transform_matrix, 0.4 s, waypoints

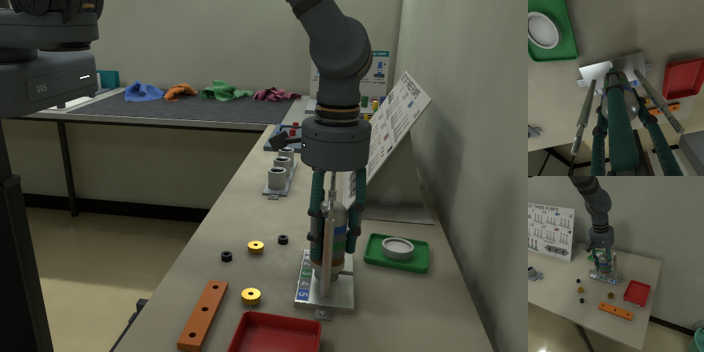R 649 -53 75, 0 0 -100, 50 -86 0, 55. Base. Camera 658 -694 429, -17 92 -36, 98 18 1
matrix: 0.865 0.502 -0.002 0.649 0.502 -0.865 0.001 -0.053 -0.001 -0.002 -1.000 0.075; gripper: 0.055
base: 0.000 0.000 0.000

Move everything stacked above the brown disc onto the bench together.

matrix: 0.865 0.501 -0.003 0.649 0.501 -0.865 0.002 -0.053 -0.002 -0.003 -1.000 0.079; gripper: 0.049
